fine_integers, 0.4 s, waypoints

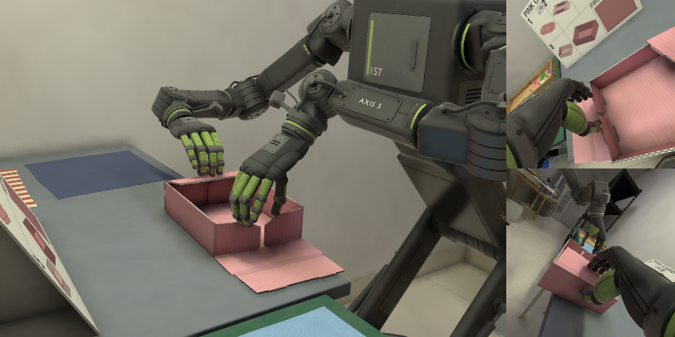R 446 -135 72, 5 55 -83, 7 83 55, 47, tips 15 15 124, 21 78 125, 4 78 125, -13 79 122, -27 81 110. L 472 85 73, 1 -1 -100, -100 -2 -1, 54, tips 15 -16 124, 21 -84 125, 4 -87 125, -12 -89 121, -27 -91 109. Base. Camera 981 828 438, -53 -79 -31, -84 54 3
44563,-13525,7170,1266,29765,8981,4723,1534,1549,12437,2101,7772,12509,433,7772,12517,-1263,7862,12163,-2736,8068,10951,47173,8517,7300,-22470,21937,-183,5439,1517,-1610,12418,2087,-8412,12523,448,-8687,12535,-1200,-8861,12137,-2721,-9062,10855,0,0,0

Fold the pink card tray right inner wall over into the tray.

44587,-12898,6576,1289,30507,6490,4719,1515,1549,12441,2100,7842,12562,476,7848,12529,-1260,7868,12159,-2763,8097,10901,46949,8511,6771,-22475,21981,-65,6520,1516,-718,12464,2144,-8664,12531,452,-8633,12540,-1205,-8841,12137,-2720,-9056,10861,-9,8,2
